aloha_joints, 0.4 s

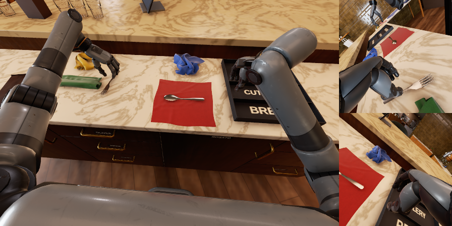R joints 23 43 -14 130 34 -100 42, 535 -220 142, -1 0 -100, 100 1 -1, 41, tips 17 18 124, 26 75 124, 6 75 124, -15 75 121. L joints 52 46 -17 55 87 -102 -83, 634 351 59, 1 0 -100, 3 100 0, 30, tips 17 -24 124, 26 -70 125, 6 -70 125, -15 -70 121. Torso joints 687. Base. Head 5 56. Camera 122 6 510, 56 5 -83, 8 -100 0
[0.910, 0.799, -0.300, 0.957, 1.524, -1.776, -1.446, 0.31, 0.017, -0.024, 0.124, 0.026, -0.070, 0.125, 0.006, -0.070, 0.125, -0.015, -0.070, 0.121, 0.398, 0.759, -0.252, 2.277, 0.591, -1.738, 0.728, 0.42, 0.017, 0.018, 0.124, 0.026, 0.075, 0.124, 0.006, 0.075, 0.124, -0.015, 0.075, 0.121, 0.687, 0.000, 0.000, 0.000, 0.083, 0.974]

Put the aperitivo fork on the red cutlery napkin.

[1.000, 0.770, -0.346, 0.783, 1.494, -1.805, -1.585, 0.31, 0.017, -0.024, 0.124, 0.025, -0.070, 0.125, 0.006, -0.069, 0.124, -0.014, -0.070, 0.121, 0.398, 0.759, -0.252, 2.277, 0.592, -1.739, 0.728, 0.42, 0.017, 0.018, 0.124, 0.026, 0.075, 0.124, 0.006, 0.075, 0.124, -0.015, 0.075, 0.121, 0.687, 0.000, 0.000, 0.000, 0.083, 0.974]
